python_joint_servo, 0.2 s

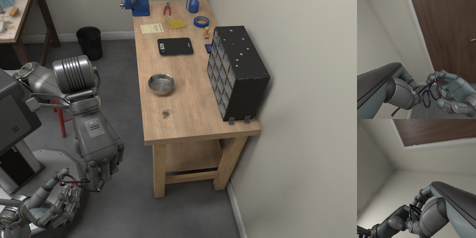R joints 61 2 102 10 -30 115, 736 -20 498, 19 75 64, 90 -39 19, 39, tips 18 25 148, 28 82 149, 7 83 149, -12 51 66, -26 50 61. L joints 109 18 48 35 -104 19, 771 28 490, 7 -25 -97, -95 28 -14, 0, tips 18 -45 149, 19 -66 150, 7 -52 88, -12 -48 79, -25 -46 71. Torso joints 503. Camera 1079 -109 1094, -33 53 -78, 81 59 6
right.servo_j([1.068, 0.039, 1.779, 0.172, -0.516, 2.004])
right.gripper.move(0.039)
right.move_thumb(0.018, 0.025, 0.148)
right.move_index(0.028, 0.082, 0.149)
right.move_middle(0.007, 0.083, 0.149)
right.move_ring(-0.012, 0.051, 0.066)
right.move_little(-0.026, 0.050, 0.061)
left.servo_j([1.894, 0.309, 0.837, 0.611, -1.823, 0.332])
left.gripper.move(0.000)
left.move_thumb(0.018, -0.045, 0.149)
left.move_index(0.019, -0.066, 0.150)
left.move_middle(0.007, -0.052, 0.088)
left.move_ring(-0.012, -0.048, 0.079)
left.move_little(-0.025, -0.046, 0.071)
torso.move(0.503)

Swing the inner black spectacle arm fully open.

right.gripper.move(0.024)
right.move_thumb(0.018, 0.037, 0.146)
right.move_index(0.027, 0.077, 0.148)
right.move_middle(0.008, 0.078, 0.147)
right.move_ring(-0.012, 0.052, 0.066)
right.move_little(-0.025, 0.049, 0.061)
left.servo_j([1.905, 0.306, 0.834, 0.580, -1.825, 0.319])
left.move_thumb(0.018, -0.051, 0.147)
left.move_index(0.020, -0.059, 0.147)
left.move_middle(0.007, -0.052, 0.085)
left.move_ring(-0.012, -0.048, 0.076)
left.move_little(-0.025, -0.046, 0.069)
